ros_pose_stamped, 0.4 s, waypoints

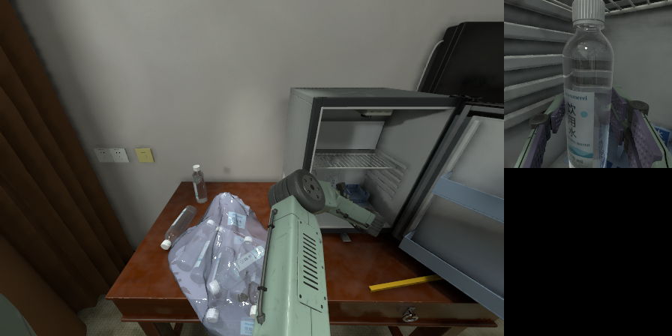R 898 143 153, 43 90 0, 90 -43 0, 52. Base. Camera 235 45 582, 76 44 -48, 50 -87 0
pose: {position: {x: 0.8979, y: 0.1430, z: 0.1530}, orientation: {x: -0.598, y: -0.378, z: -0.597, w: 0.378}}
gripper: {position: 0.0523}
base: {forward: 0.0000, left: 0.0000, turn_left: 0.000}

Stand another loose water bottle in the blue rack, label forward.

pose: {position: {x: 0.9406, y: 0.1669, z: 0.1529}, orientation: {x: -0.598, y: -0.375, z: -0.600, w: 0.376}}
gripper: {position: 0.0465}
base: {forward: 0.0000, left: -0.0002, turn_left: 0.000}
